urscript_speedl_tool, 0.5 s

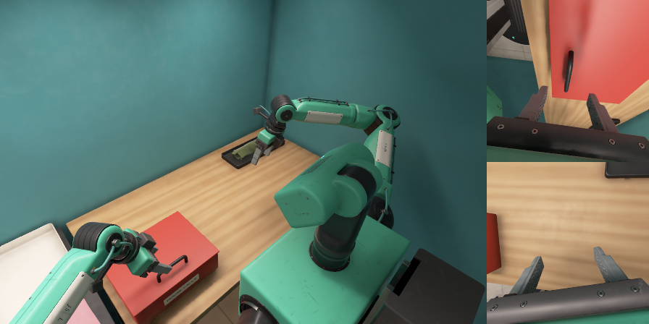R 87 618 843, -27 96 3, 56 13 82, 80. L -197 662 436, 37 85 37, -66 -4 75, 62. Base. Camera 841, 2 61 79, 100 -3 0

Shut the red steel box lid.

speedl(in_tool([0.000, 0.000, 0.000, 0.00, 0.00, 0.00]), a=5) # right
rq_move(70) # right
speedl(in_tool([-0.049, 0.011, -0.095, 0.02, 0.23, 0.19]), a=5) # left
rq_move(75) # left
set_base([0.000, 0.000, 0.000])
